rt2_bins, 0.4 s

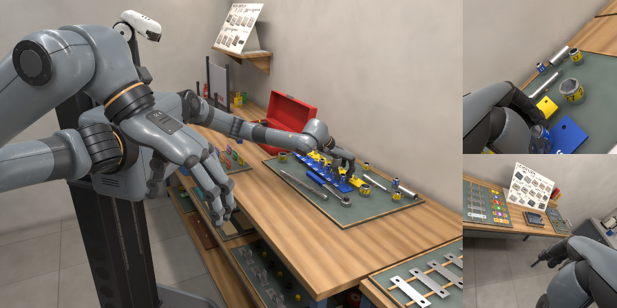R 419 -401 1198, 0 0 -100, 100 0 0, 96, tips 17 -13 122, 29 106 123, 6 107 125, -18 107 121. L 619 394 848, 7 1 -100, -84 -53 -7, 12, tips 15 -34 122, 25 -61 125, 6 -63 124, -14 -43 56. Base. Camera 621 -750 1453, -33 85 -42, 94 35 -2

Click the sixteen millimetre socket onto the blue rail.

0 128 128 128 128 128 128 0 128 128 128 128 128 128 128 128 128 128 128 128 128 128 137 128 128 128 255 127 132 132 128 125 130 128 126 130 128 128 128 128 128 128
